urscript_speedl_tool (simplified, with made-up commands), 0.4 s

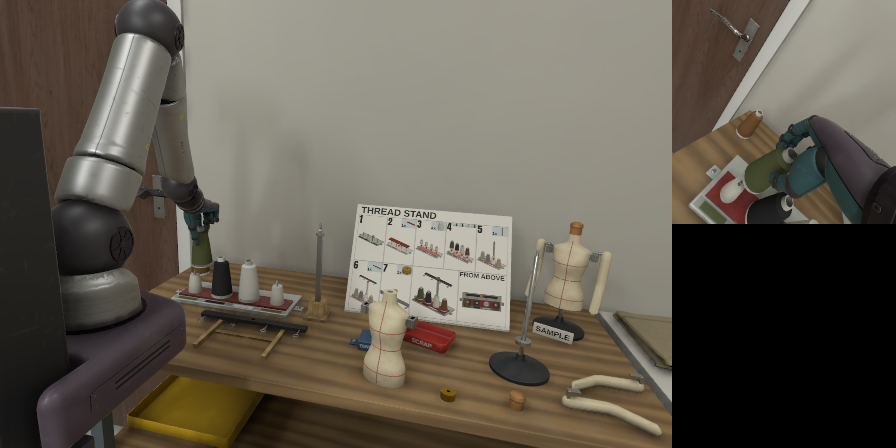R -352 327 1126, 1 95 30, 2 -30 95, 33, tips 14 19 124, 24 66 125, 7 68 125, -10 42 56, -22 41 51. Base. Camera 507, 1 24 97, 100 -5 0

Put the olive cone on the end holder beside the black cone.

speedl(in_tool([0.008, -0.008, -0.001, 0.00, 0.00, 0.00]), a=5)
rq_move(206)
set_thumb([0.000, 0.000, 0.000])
set_index([0.000, 0.000, 0.000])
set_middle([0.000, 0.000, 0.000])
set_ring([0.000, 0.000, 0.000])
set_little([0.000, 0.000, 0.000])
set_base([0.000, 0.000, 0.000])
